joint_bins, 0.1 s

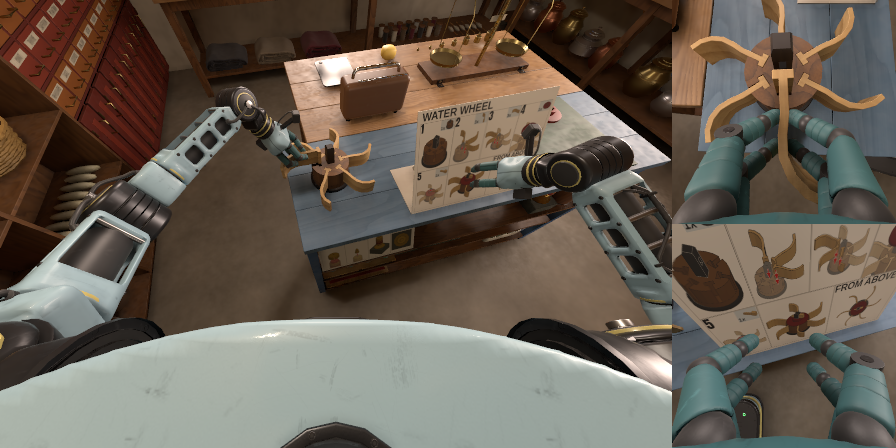R joints -11 60 12 123 51 -73 114, 483 -383 190, 57 0 -82, 0 -100 0, 51, tips 18 -33 131, 19 34 131, -19 34 131, -19 -34 131. L joints 57 27 -54 66 -103 72 -139, 609 111 128, 16 -47 -87, -96 -28 -2, 2, tips 19 10 130, 19 -9 131, -19 -9 130, -19 9 130. Torso joints 691. Base. Camera 118 -1 632, 46 0 -89, 0 -100 0

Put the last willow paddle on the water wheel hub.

128 128 128 128 128 128 128 117 128 128 128 128 128 128 128 128 128 128 128 128 127 127 128 127 128 127 127 0 128 128 128 128 128 128 128 128 128 128 128 128 128 128 128 128
